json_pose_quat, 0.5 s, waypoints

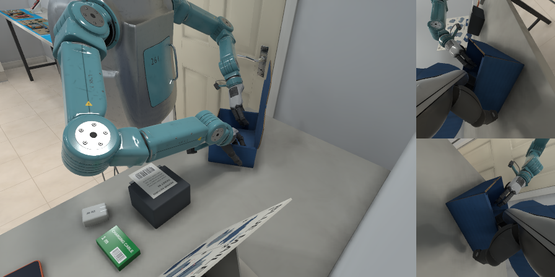R 444 -129 40, 50 9 -86, -8 100 5, 35, tips 15 22 124, 21 72 125, 4 72 125. L 424 99 41, 52 0 -85, -8 100 -4, 31, tips 15 -24 124, 21 -70 125, 4 -70 125. Base. Camera 499 -768 555, -20 79 -58, 96 27 3
{"right": {"position": [0.444, -0.129, 0.040], "rotation": [0.261, -0.031, 0.964, 0.036], "gripper": 0.035, "thumb": [0.015, 0.022, 0.124], "index": [0.021, 0.072, 0.125], "middle": [0.004, 0.072, 0.125]}, "left": {"position": [0.424, 0.099, 0.041], "rotation": [0.272, -0.042, 0.961, -0.010], "gripper": 0.031, "thumb": [0.015, -0.024, 0.124], "index": [0.021, -0.070, 0.125], "middle": [0.004, -0.070, 0.125]}, "base": [0.000, 0.000, 0.000]}

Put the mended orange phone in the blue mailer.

{"right": {"position": [0.430, -0.143, 0.105], "rotation": [0.088, 0.080, 0.992, 0.038], "gripper": 0.052, "thumb": [0.015, 0.014, 0.124], "index": [0.021, 0.080, 0.125], "middle": [0.004, 0.080, 0.125]}, "left": {"position": [0.409, 0.109, 0.105], "rotation": [0.093, -0.156, 0.983, -0.029], "gripper": 0.051, "thumb": [0.015, -0.014, 0.124], "index": [0.021, -0.080, 0.126], "middle": [0.004, -0.081, 0.125]}}
